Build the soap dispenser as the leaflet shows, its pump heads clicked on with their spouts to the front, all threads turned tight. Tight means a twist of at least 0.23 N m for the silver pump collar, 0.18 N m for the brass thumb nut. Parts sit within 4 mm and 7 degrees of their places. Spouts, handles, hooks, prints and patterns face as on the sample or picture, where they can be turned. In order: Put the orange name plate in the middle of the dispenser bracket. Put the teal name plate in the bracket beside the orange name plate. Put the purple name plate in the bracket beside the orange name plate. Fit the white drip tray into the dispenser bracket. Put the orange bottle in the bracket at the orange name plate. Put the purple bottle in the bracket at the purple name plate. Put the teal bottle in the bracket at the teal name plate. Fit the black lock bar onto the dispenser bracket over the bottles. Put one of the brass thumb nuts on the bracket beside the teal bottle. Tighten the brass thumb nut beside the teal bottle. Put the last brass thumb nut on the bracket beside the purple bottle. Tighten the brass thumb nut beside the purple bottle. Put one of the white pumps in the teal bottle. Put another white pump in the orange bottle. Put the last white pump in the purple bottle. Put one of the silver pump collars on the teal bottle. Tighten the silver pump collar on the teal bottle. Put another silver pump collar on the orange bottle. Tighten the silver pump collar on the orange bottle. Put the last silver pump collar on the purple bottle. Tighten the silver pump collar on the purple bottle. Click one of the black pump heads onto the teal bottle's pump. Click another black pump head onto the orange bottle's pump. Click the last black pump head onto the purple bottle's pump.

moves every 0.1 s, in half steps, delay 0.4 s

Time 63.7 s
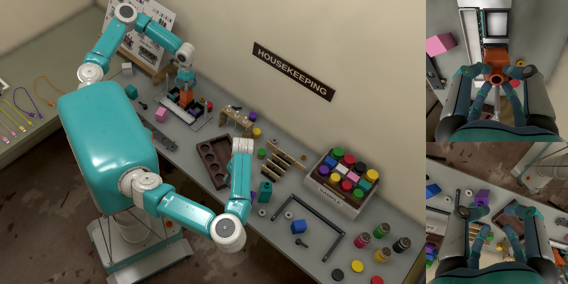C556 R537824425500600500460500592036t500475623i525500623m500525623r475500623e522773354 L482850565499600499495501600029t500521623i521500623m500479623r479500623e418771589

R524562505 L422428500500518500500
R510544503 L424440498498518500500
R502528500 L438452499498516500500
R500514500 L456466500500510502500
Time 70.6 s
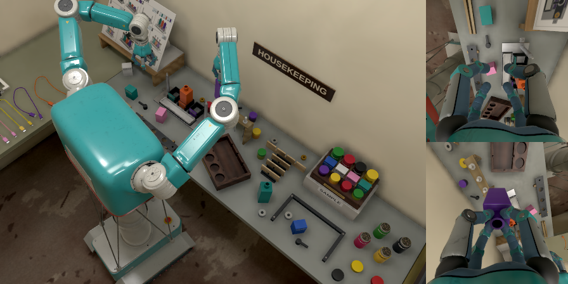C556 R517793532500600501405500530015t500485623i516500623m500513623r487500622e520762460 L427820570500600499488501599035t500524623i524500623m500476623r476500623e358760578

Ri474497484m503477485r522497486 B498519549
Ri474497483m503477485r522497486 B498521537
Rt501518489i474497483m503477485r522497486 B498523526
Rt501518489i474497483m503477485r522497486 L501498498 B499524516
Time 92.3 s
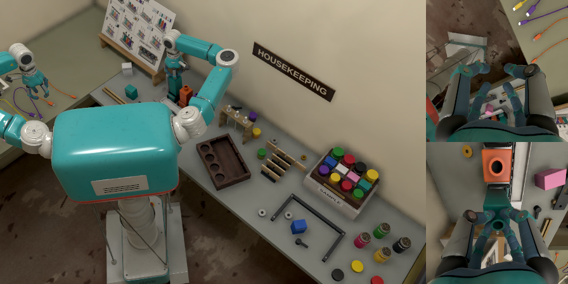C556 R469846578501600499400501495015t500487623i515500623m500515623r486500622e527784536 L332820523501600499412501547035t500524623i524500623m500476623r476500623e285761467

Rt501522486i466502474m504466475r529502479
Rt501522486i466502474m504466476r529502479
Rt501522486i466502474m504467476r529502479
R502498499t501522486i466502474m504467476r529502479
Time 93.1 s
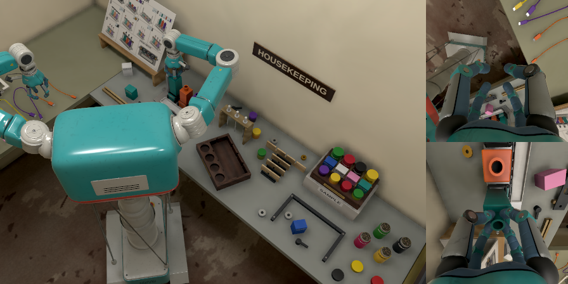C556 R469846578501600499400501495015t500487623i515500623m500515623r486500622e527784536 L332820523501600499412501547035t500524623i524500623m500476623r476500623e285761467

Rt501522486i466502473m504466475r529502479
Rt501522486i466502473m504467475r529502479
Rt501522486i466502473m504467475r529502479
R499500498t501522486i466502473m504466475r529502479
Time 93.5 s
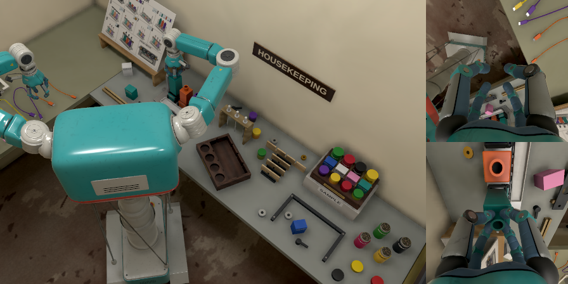C556 R469844578501600499400501495015t500487623i515500623m500515623r486500622e527783536 L332820523501600499412501547035t500524623i524500623m500476623r476500623e285761467

R500506500498500501500t501522486i466502473m504466475r529502479
R500510500t501522486i466502473m504466475r528502479
R499510498t501522486i466502473m504467475r528502479
R501510498501500502500t501522486i466502474m504467476r528502479
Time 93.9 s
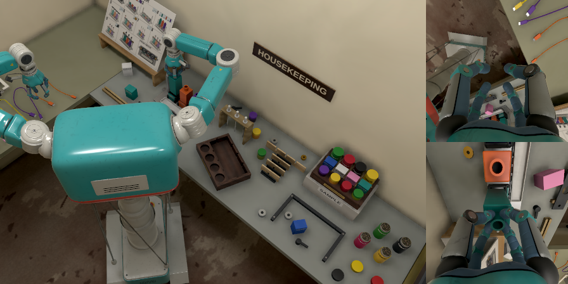C556 R469844578501600499400501495015t500487623i515500623m500515623r486500622e527783536 L332820523501600499412501547035t500524623i524500623m500476623r476500623e285761467

R502496499500500500500t501522486i466502474m504467476r528502479
Rt501522486i466502474m504467476r528502480
Rt501522486i465502473m504466475r528502480
Rt501522486i465502473m504467476r528502480
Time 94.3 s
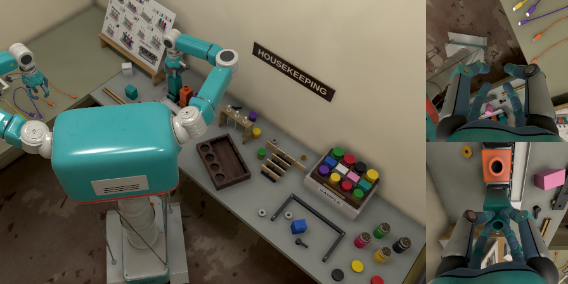C556 R469846578500600499400500495015t500487623i515500623m500515623r486500622e527784536 L331820523501600499412501547035t500524623i524500623m500476623r476500623e285761467

Rt501522486i465502473m504466475r528502480
Rt501522486i466502473m504466475r528502480
R499498498t501522486i466502474m504467476r528502480
R499502498t501522486i466502473m504467476r528502480
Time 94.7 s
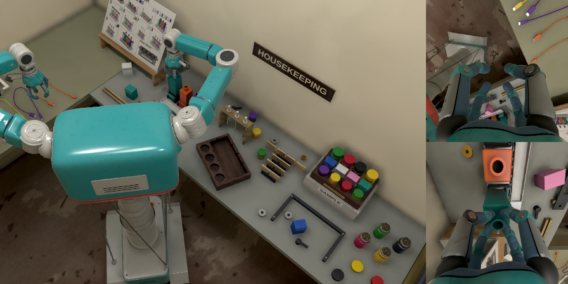C556 R469846578501600498400501495015t500487623i515500623m500515623r486500622e526784536 L332821523501600499412501547035t500524623i524500623m500476623r476500623e285761467

R499508498t501522486i465502473m504466475r528502480
R502512499t501522486i466502473m504467475r528502480
R502516499498500501500t501522486i466502474m505467476r528502480
R502498499t501522486i466502474m505467476r528502480
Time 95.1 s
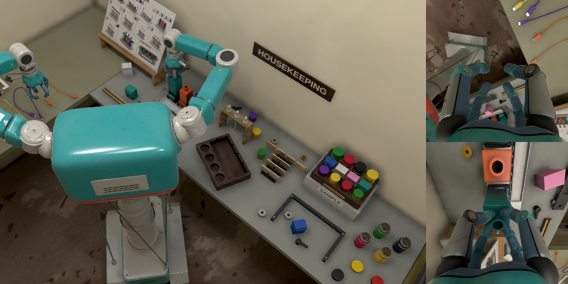C556 R469846578501600498400500495015t500487623i515500623m500515623r486500622e526784536 L332820523501600499412501547035t500524623i524500623m500476623r476500623e285761467

R502496501500500500500t501522486i466502474m505467476r528503480
Rt501522486i465502472m505467475r528503480
Rt501522486i466502474m505467476r528503480
Rt501522486i466502473m505467475r528503480
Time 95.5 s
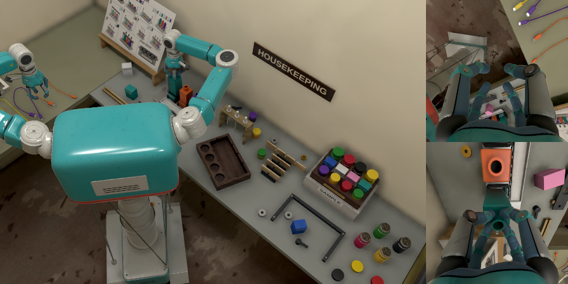C556 R469846578500600498400500495015t500487623i515500623m500515623r486500622e526784536 L332821523501600499412501547035t500524623i524500623m500476623r476500623e285761467

Rt501522486i466502473m505467475r528503480
R502496499t501522486i466502473m505467475r528503480
R501490498t501522486i466502473m505467475r528503480
R499486498t501522486i465502473m505467475r528503480
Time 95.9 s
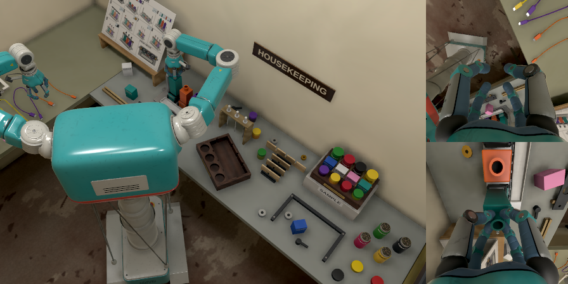C556 R469846578500600498400500495015t500487623i515500623m500515623r486500622e527784536 L332820523501600499412501547035t500524623i524500623m500476623r476500623e285761467

Rt501522486i465502473m505467475r528503480
Rt501522486i466502473m505467475r528503480
Rt501522486i466502473m505467475r528503480
Rt501522486i465502473m505467475r528503480
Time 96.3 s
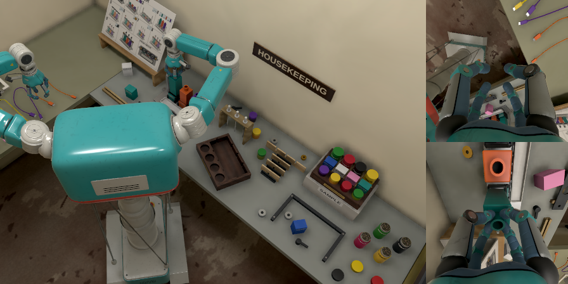C556 R469845578500600498400500495015t500487623i515500623m500515623r486500622e527784536 L332820523501600499412501547035t500524623i524500623m500476623r476500623e285761467

R501500498498500501500t501522486i465502472m505467475r528503480
R501504498t501522486i465502473m505467475r528503480
R501506498498500501500t501522486i466502473m505467475r528503480
R499508498498500501500t501522486i466502473m505467475r527503480
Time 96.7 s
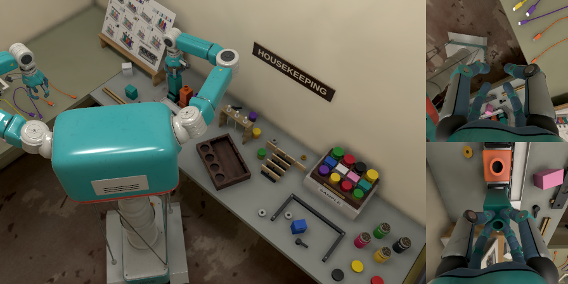C556 R469844578500600498400500495015t500487623i515500623m500515623r486500622e527783536 L332820523501600499412501547035t500524623i524500623m500476623r476500623e285761467

R499508498499500502500t501522486i465502473m505467475r527503481
R502508499t501522486i465502472m505467475r527503480
R502508499500500500500t501522486i465502472m505467475r528503480
R499508498t501522486i465502472m505467475r528503480
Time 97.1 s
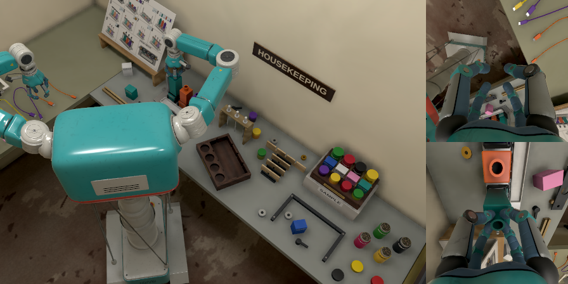C556 R469847578500600496400499495015t500487623i515500623m500515623r486500622e527785536 L332820523501600499412501547035t500524623i524500623m500476623r476500623e285761467

R499508498t501522486i465503472m505466475r527503480
R499508498t501522486i465503473m505466475r527503481
R501508498t501522486i465503472m505467475r527503480
R501508498t501522486i465503472m505467475r527503480
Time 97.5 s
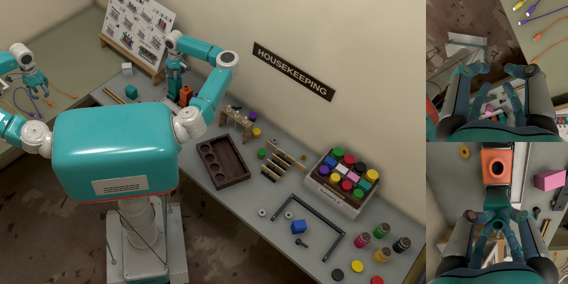C556 R469849578499600496400499495015t500487623i515500623m500515623r486500622e527786536 L332821523501600499412501547035t500524623i524500623m500476623r476500623e285761467

R499506498t502522486i465503472m505467475r527503480
R499506498t502522486i465503472m505466475r527503481
R500508500t502522486i465503472m505466475r527503481
R500508500t502522486i465503472m505467475r527503481
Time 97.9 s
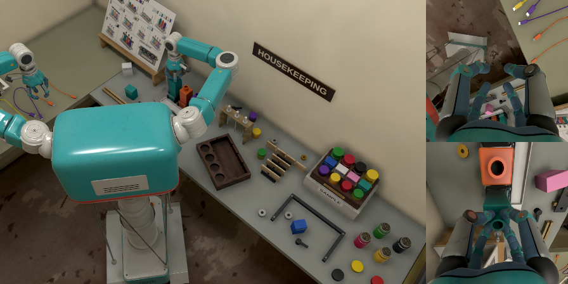C556 R469852578499600496400499495015t500487623i515500623m500515623r486500622e527787536 L332820523501600499412501547035t500524623i524500623m500476623r476500623e285761467

R501508498t502522486i465503472m505467475r527503481
R501508498t502522486i465503472m505467475r527503481
R499506498t502522486i465503472m505466475r527503481
R499502498t502522486i466503473m505467476r527503481
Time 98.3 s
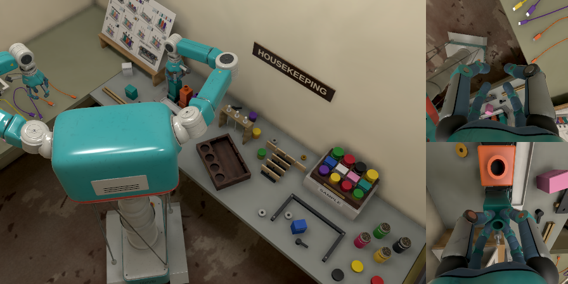C556 R469854578499600496400499495015t500487623i515500623m500515623r486500622e526789536 L332820523501600499412501547035t500524623i524500623m500476623r476500623e285761467

Rt502522486i466503473m505467475r527503481
Rt502522486i466503473m505467475r527503481
Rt502522486i466503473m505467475r527503481
R500498500t502522486i466503473m505467476r527503481
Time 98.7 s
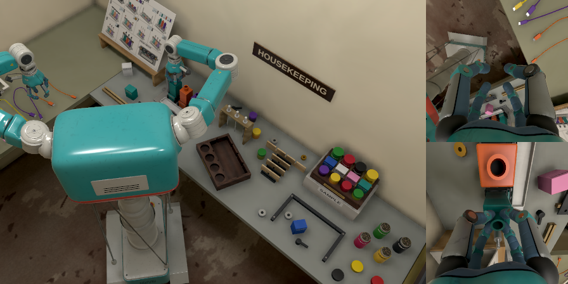C556 R469855578499600496400499495015t500487623i515500623m500515623r486500622e526789536 L332820523501600499412501547035t500524623i524500623m500476623r476500623e285761467

Rt502522486i466503473m505467476r527503481
Rt502522486i466503473m505467476r527503481
Rt502522486i466503473m505467475r527503481
Rt502522486i466503473m505467475r527503481
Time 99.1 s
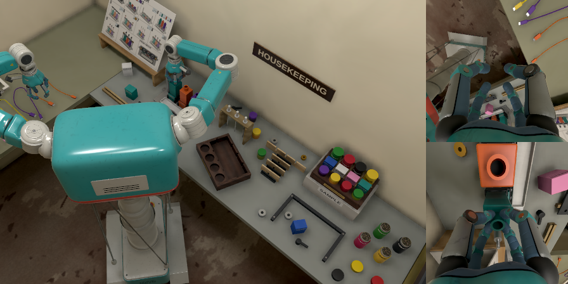C556 R469855578499600496400499495015t500487623i515500623m500515623r486500622e526789536 L332821523501600499412501547035t500524623i524500623m500476623r476500623e285761467

Rt502522486i466503473m505467476r527503481
Rt502521486i466503473m505467476r527503481
Rt502521486i466503472m505467475r527503481
Rt501519489i469502478m504470480r524502485
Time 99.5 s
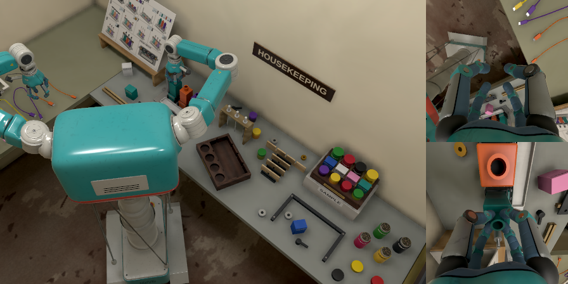C556 R469855578499600496400499495015t500487623i515500623m500515623r486500622e526789536 L332820523501600499412501548035t500524623i524500623m500476623r476500623e285761467

Rt501508496i486501493m502486494r511501495
Rt500499500i501500500m500501500r499500500
Rt500498500i502500500m500502500r498500500
Rt500497500i502500500m500503500r497500500
